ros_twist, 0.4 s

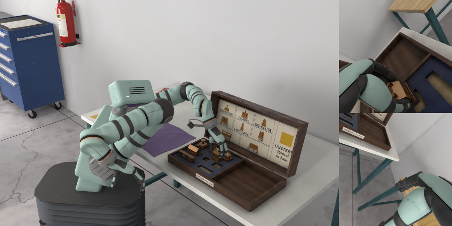R 259 -390 185, 0 0 -100, 100 0 0, 81, tips 13 -10 103, 18 89 104, 3 90 105. L 565 -19 94, 0 0 -100, -73 68 0, 29, tips 12 -17 104, 17 -59 106, 3 -59 105. Base. Camera 519 -1407 953, -10 90 -43, 99 10 -3

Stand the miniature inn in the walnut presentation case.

right_twist: {linear: {x: 0.000, y: 0.001, z: 0.000}, angular: {x: 0.00, y: 0.00, z: 0.00}}
right_gripper: {position: 0.081}
right_thumb: {thumb_x: 0.000, thumb_y: 0.000, thumb_z: 0.000}
right_index: {index_x: 0.000, index_y: 0.000, index_z: 0.000}
right_middle: {middle_x: 0.000, middle_y: 0.000, middle_z: 0.000}
left_twist: {linear: {x: 0.002, y: 0.001, z: -0.054}, angular: {x: 0.01, y: 0.01, z: -0.03}}
left_gripper: {position: 0.014}
left_thumb: {thumb_x: 0.000, thumb_y: 0.000, thumb_z: 0.000}
left_index: {index_x: 0.000, index_y: 0.000, index_z: 0.000}
left_middle: {middle_x: 0.000, middle_y: 0.000, middle_z: 0.000}
cmd_vel: {linear: {x: 0.000, y: 0.000}, angular: {z: 0.000}}
